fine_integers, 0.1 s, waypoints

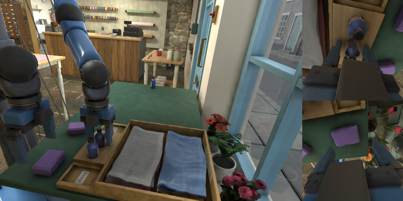R 357 -345 869, 0 0 -100, 3 -100 0, 94. L 480 -230 829, 0 0 -100, -100 1 0, 54. Base. Camera 706 -673 1189, -13 91 -40, 98 17 6
35690,-34461,86948,-31381,-436,0,9400,47997,-22957,82864,22093,-22311,-38,5363,0,0,0

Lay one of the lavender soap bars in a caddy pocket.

35750,-34483,87014,-31382,-659,-5,9400,47948,-22974,84254,22093,-22311,-43,5363,-5,37,0
